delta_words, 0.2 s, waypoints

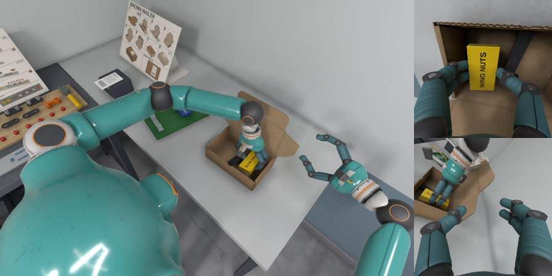R 324 525 362, -47 16 87, 49 -77 41, 60, tips 0 -39 146, 12 38 147, -12 38 147. L 177 695 427, 16 98 -9, -74 18 65, 45, tips 0 31 145, 12 -32 146, -12 -31 146. Base. Camera 759, 2 80 61, 100 -2 0

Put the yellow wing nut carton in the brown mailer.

R up 1 open 1t500500500i500500500m500500500 L down 22 tipaway 0 close 15t500489497i500508499m500510498
